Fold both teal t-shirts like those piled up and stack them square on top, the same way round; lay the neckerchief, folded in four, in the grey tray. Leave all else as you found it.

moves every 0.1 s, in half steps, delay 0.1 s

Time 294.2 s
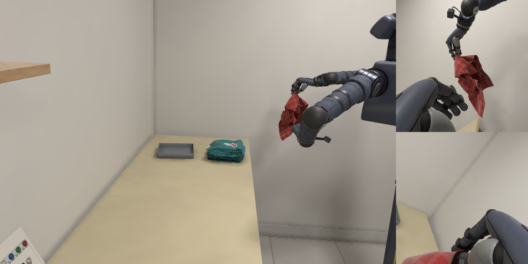C514 R644578804454582533433443548000t516540625i522551626m507552627r487547621l473549609e758551808 L637623721508564576494577436033t515478624i521429625m504429625r488429621l473427609e613573602

B491500500
B497500503
B500500513
B500500526
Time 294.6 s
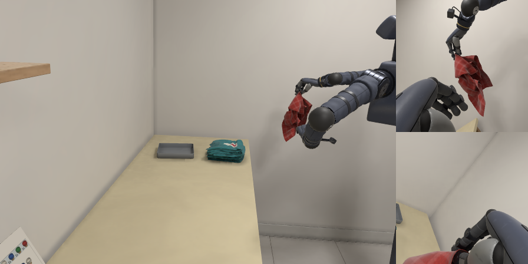C514 R647578801453582533433443548000t516540625i522551626m507552627r487547621l473549609e761551804 L640623718508564576494577436033t515478624i521429625m504429625r488429621l473427609e617573599

R498498498 L499500496 B500500538
R499498494 B500500549
R497498493 B500500558
B500500566
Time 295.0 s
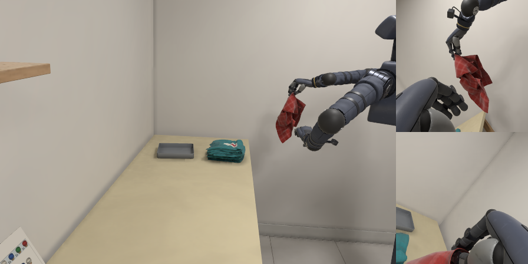C514 R633578791450582528428443540000t516540625i522551626m507552627r487547621l473549609e747551806 L635623708500564576501576436033t515478624i521429625m504429625r488429621l473427609e625573587

B500500571
B500500575
L500500498 B500500576
B500500576
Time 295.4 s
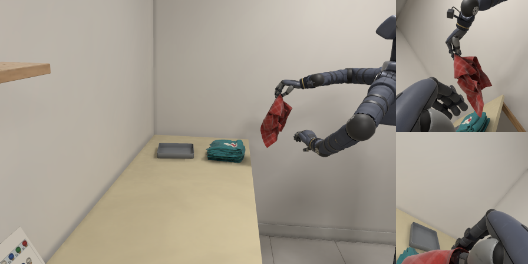C514 R609579767446582517421443524000t516540625i522551626m507552627r487547621l473549609e717551806 L629624686484564575514576437033t515478624i521429625m504429625r488429621l473427609e645573566

B500500573
B500500568
B500500561
B500500552
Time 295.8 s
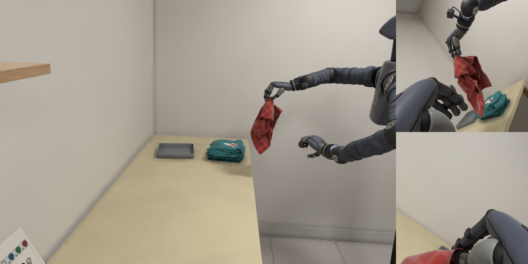C514 R591578737443582505418443506000t516540625i522551626m507552627r487547621l473549609e687551799 L628624662468564569528577442033t515478624i521429625m504429625r488429621l473427609e670573549

B500500541
R502500502 B500500530
R501500504 L501500504 B500500518
B501500507
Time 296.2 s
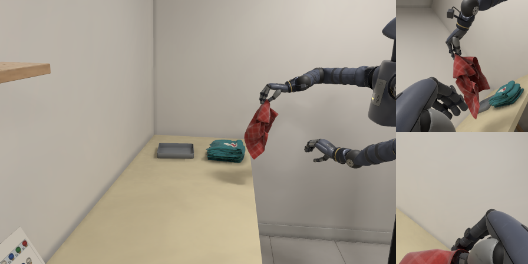C514 R584578718443582497418443496000t515540625i522551626m507552627r487547621l473549609e671551792 L630624649459564564535577446033t515478624i521429625m504429625r488429621l473427609e687573542

R501500504 L499498504 B507500500
B517500499
B527500499
B536500500
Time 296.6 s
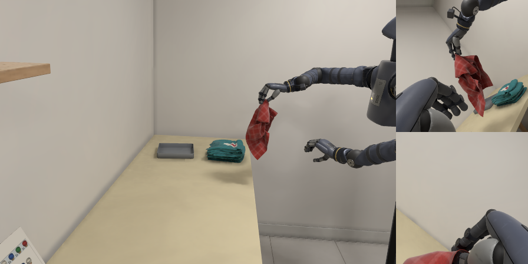C514 R581578717443582496418443495000t515540625i522551626m507552627r487547621l473549609e666551792 L628623648458564564535577447033t515478624i521429625m504429625r488429621l473427609e685573542

B545500500
B553500501
B559500501
B563500501
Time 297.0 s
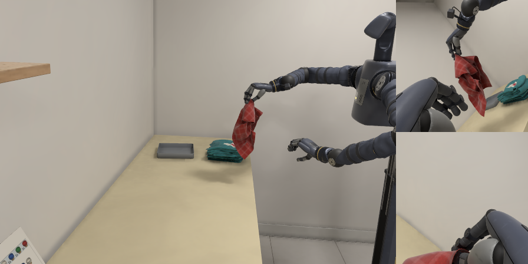C514 R561578719443582496418443495000t515540625i522551626m507552627r487547621l473549609e648551794 L609623651458564564536577447033t515478624i521429625m504429625r488429621l473427609e666573544

B566500500
B568500500
B567500501
B565500501
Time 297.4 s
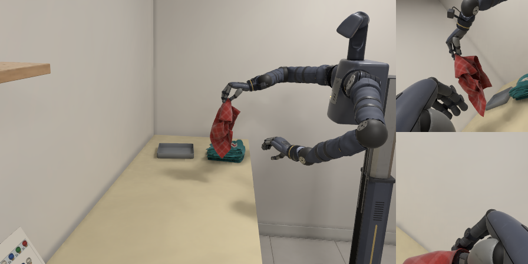C514 R533579722443582496418443494000t515540625i522551626m507552627r487547621l473549609e619551797 L580623654458564564536577447033t515478624i521429625m504429625r488429621l473427609e638573547

B562500501
B557500500
B550500500
B542500500
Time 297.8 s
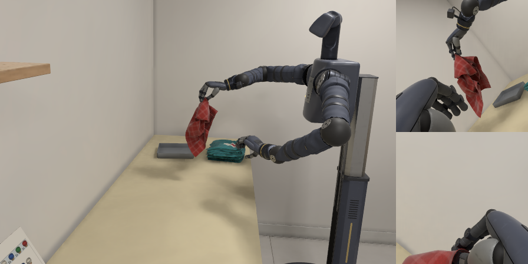C514 R505579725443582496418443494000t515540625i522551626m507552627r487547621l473549609e592551800 L553624657458564564536576447033t515478624i521429625m504429625r488429621l473427609e612573550

B534500500
L506498499 B524500500
B513500500
hold
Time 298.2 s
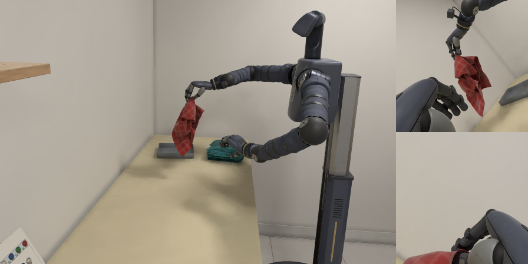C514 R490579727443582496418443494000t515540625i522551626m507552627r487547621l473549609e577551802 L537624659458565564536576447033t515478624i521429625m504429625r488429621l473427609e596573552

hold
hold
hold
hold
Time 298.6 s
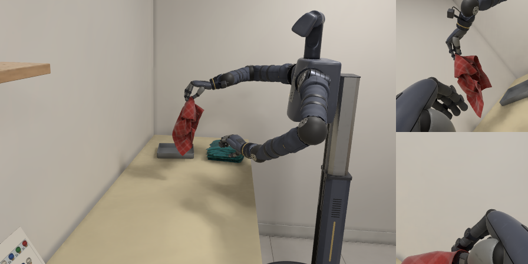C514 R490578727443582496418443494000t515540625i522551626m507552627r487547621l473549609e576551802 L538623658458564564536577447033t515478624i521429625m504429625r488429621l473427609e595573552

hold
hold
hold
hold
